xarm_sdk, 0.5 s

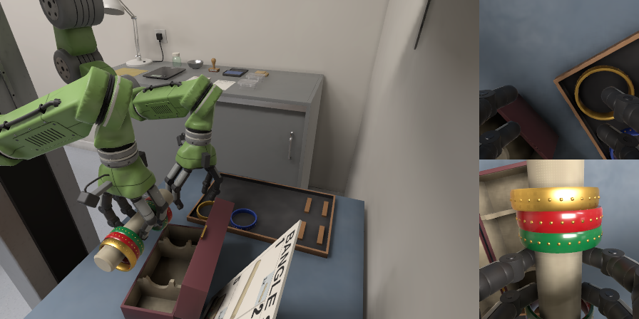R 441 -120 141, 0 0 -100, -100 0 0, 32, tips 18 -24 146, 18 24 145, -18 24 145, -18 -24 146. L 459 54 80, -9 -19 -98, 54 81 -21, 72, tips 19 44 147, 18 -44 146, -18 -44 147, -18 44 146. Base. Camera 770 -428 536, -30 79 -53, 94 35 -1
right.set_servo_cartesian([440.5, -120.0, 140.6, 179.8, 0.1, -90.0])
right.set_gripper_position(218)
right.move_thumb(18.4, -24.2, 145.5)
right.move_index(18.4, 24.2, 145.4)
right.move_middle(-18.4, 24.2, 145.4)
right.move_ring(-18.4, -24.2, 145.5)
left.set_servo_cartesian([459.3, 54.2, 79.9, -168.1, 1.4, 146.5])
left.set_gripper_position(485)
left.move_thumb(18.8, 44.0, 146.6)
left.move_index(18.4, -43.9, 146.5)
left.move_middle(-18.4, -43.6, 146.7)
left.move_ring(-18.4, 43.8, 146.5)
base.move(0.0, 0.0, 0.0)

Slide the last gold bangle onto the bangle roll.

right.set_servo_cartesian([440.4, -120.2, 140.8, 179.8, 0.1, -89.1])
right.set_gripper_position(117)
right.move_thumb(18.4, 4.8, 132.6)
right.move_index(18.4, -18.4, 121.9)
right.move_middle(-18.4, -17.8, 122.8)
right.move_ring(-18.4, 17.7, 123.6)
left.set_servo_cartesian([460.7, 55.8, 77.8, -172.5, -0.1, 145.2])
left.set_gripper_position(484)
left.move_thumb(18.8, 44.2, 146.6)
left.move_index(18.4, -43.6, 146.5)
left.move_middle(-18.4, -44.1, 146.4)
left.move_ring(-18.4, 43.5, 146.5)
